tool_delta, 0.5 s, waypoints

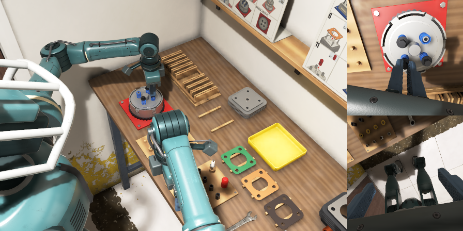R -9 759 453, 0 100 0, 32 0 -95, 110. L -81 948 949, 0 100 1, -20 -1 98, 9. Base. Camera 1047, 0 75 66, 100 0 0

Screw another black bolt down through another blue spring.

R500499500 L500500502500500595491 B500500500
